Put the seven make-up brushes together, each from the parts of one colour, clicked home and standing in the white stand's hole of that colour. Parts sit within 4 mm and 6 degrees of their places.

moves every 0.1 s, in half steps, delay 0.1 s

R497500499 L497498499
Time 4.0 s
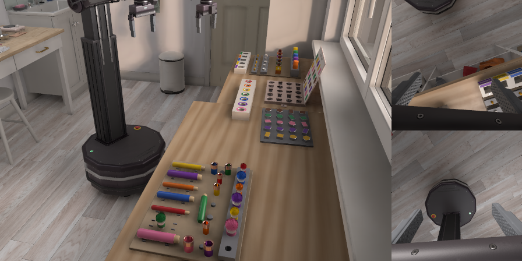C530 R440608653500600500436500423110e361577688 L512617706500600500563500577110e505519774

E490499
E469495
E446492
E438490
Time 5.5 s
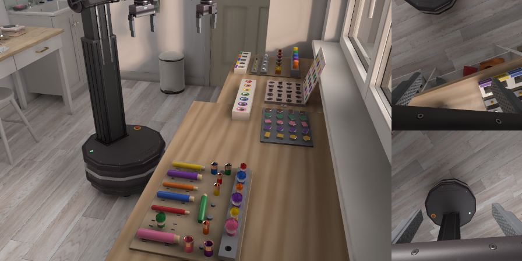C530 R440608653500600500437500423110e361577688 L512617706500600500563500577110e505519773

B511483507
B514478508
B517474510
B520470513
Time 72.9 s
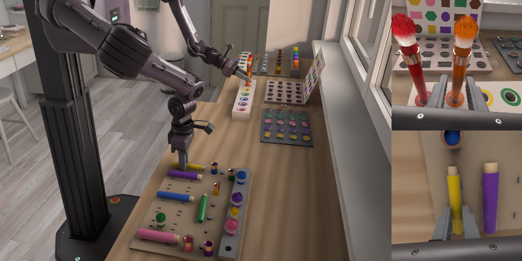C530 R489671486501600500478500402015e461559431 L563657641586542471468501405029e469561658

hold
R498496498 L496496499
R498484498502500500500 L484490503
R498468500502498500500 L468484503498500500506
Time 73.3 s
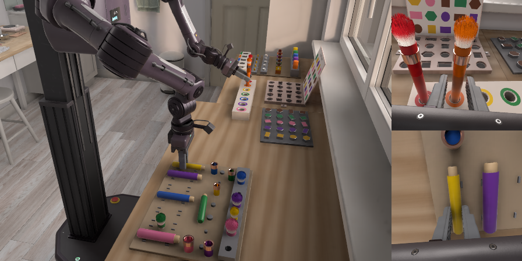C530 R489671486501600500478500402015e461559431 L562657641586542471468500405029e469560658

R499456506503492497500 L451476490494504501500
R499454515505486493500e495474489 L442474470490508500500
R503462522508480488500e493476487 L445478438484514502500
R506474525509476484500e489486486 L449486411478520503500
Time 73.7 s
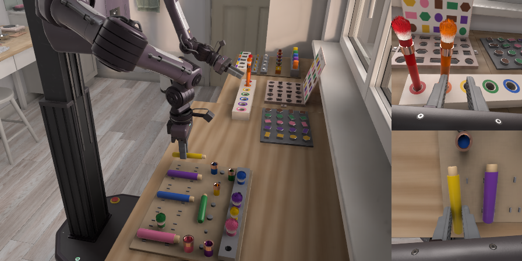C530 R490661488505600503486504401015e460554428 L551652637584541465464495407034e464555662

R506482527508472482500e489492488 L454490395474522504500
R507482529508472482500e490494490 L454492393474522504500
R507480531508472480500e487496489 L454490393474524504500
R505480532508472480500e487496489 L454490393475524506500
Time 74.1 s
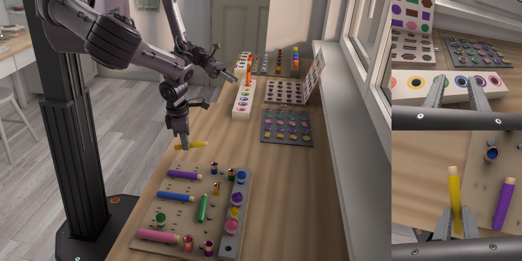C530 R492657495517598512508511401015e457552426 L541650614576534445450476417035e463556662

R505482530508472480500e488496490 L454488395475524508500
R505480530505472478500 L454488395475524508500
R505480530503474477500 L454490395477524507500
R507480529503474477500 L452490394477524507500
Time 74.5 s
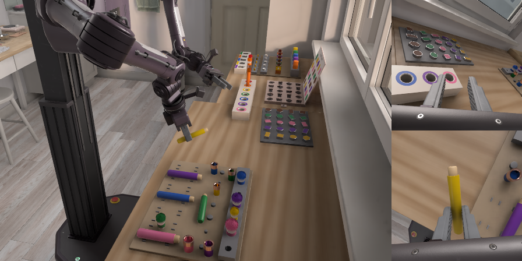C530 R493653502529594521531512406015e454551423 L532648591562526426438459433035e466559660

R505480530503474477500 L450490396477526509500
R505480530503474477500 L450488396479526509500
R504480528503476477500 L452488396479526509500
R503482524501478477500e495498497 L453490398480526511500
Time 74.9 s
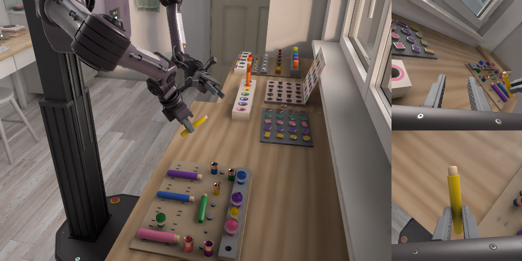C530 R495649509540587529550506414015e452551422 L521646568545516412430445454035e471565655

R502486518500484484500 L451490400480526511500
R501492512500490490500 L451490400482526510500
L453490400482526512500
R498498500 L453488400482528512500
